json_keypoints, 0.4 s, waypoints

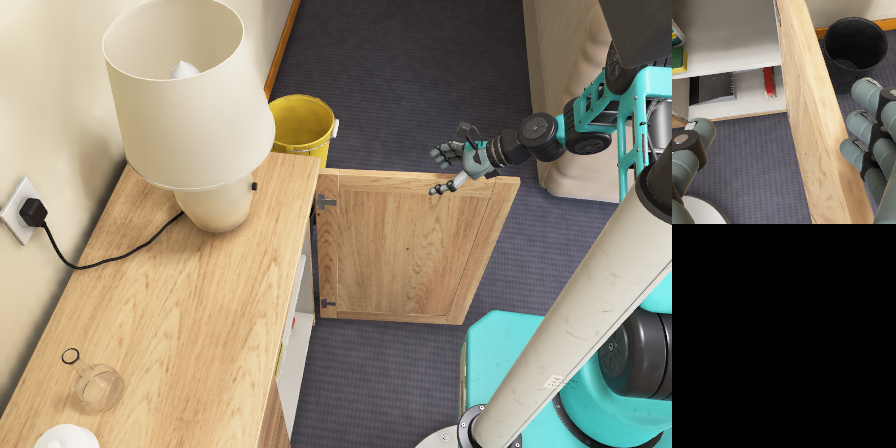R 491 254 832, 6 77 -64, 100 -8 0, 75, tips 0 -48 122, 19 43 123, 0 42 123, -19 40 123. Camera -314 356 1716, 59 8 -81, 14 -99 0
{"arm": {"points": [483.5, 161.4, 908.9, 443.6, 257.4, 832.3, 538.5, 249.7, 832.4], "thumb": [0.0, -47.7, 122.1], "index": [19.3, 43.2, 123.3], "middle": [0.0, 42.3, 123.2], "ring": [-19.3, 39.8, 123.1]}}

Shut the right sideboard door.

{"arm": {"points": [584.5, 152.2, 910.5, 551.6, 247.4, 833.5, 633.3, 240.4, 833.6], "thumb": [0.0, -40.8, 122.1], "index": [19.3, 35.3, 123.3], "middle": [0.0, 34.5, 123.2], "ring": [-19.3, 32.1, 123.1]}}
